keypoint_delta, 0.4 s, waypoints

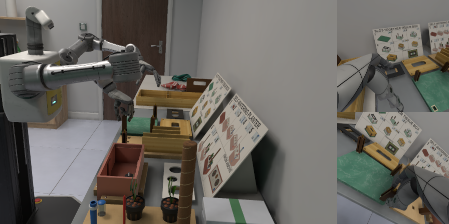R -184 454 1281, 0 100 -1, 100 0 -5, 16, tips 15 28 134, 17 73 135, 7 46 80, -11 43 71. L -101 355 1637, 0 87 -50, -100 0 0, 104, tips 9 10 133, 25 -112 135, 7 -113 135, -11 -113 131. Base. Camera 539, 2 30 95, 100 -5 0

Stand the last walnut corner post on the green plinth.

R501443494504500501495500501t500500500i501500500m500500500r500500500 L500500500t500500500i500500500m500500500r500500500
